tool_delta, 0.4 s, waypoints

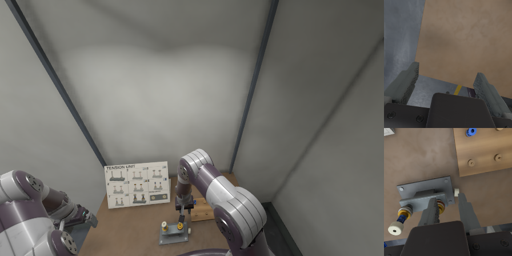R -38 806 343, 1 100 1, 99 -1 10, 34. L -515 725 241, 0 100 0, 97 0 23, 94. Base. Camera 962, 0 56 83, 100 0 0

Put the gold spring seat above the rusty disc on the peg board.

R452468498500499500500 L500500500 B500500500
